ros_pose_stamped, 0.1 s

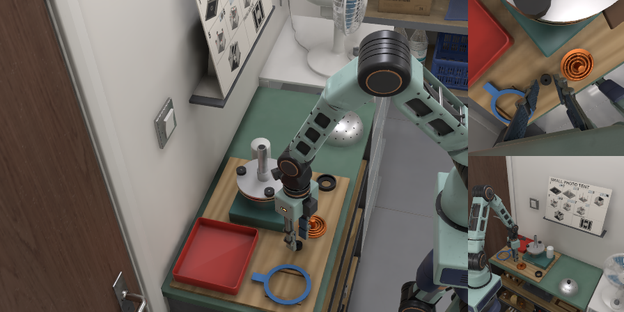R 420 18 905, 0 0 -100, -51 -86 0, 36. Base. Camera 257 1007 2188, 21 -68 -70, -97 -22 -8
pose: {position: {x: 0.4197, y: 0.0181, z: 0.9051}, orientation: {x: -0.965, y: 0.262, z: -0.001, w: 0.001}}
gripper: {position: 0.0359}
base: {forward: 0.0000, left: 0.0000, turn_left: 0.000}

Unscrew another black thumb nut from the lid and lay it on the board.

pose: {position: {x: 0.4213, y: 0.0168, z: 0.9361}, orientation: {x: -0.895, y: 0.446, z: -0.002, w: 0.001}}
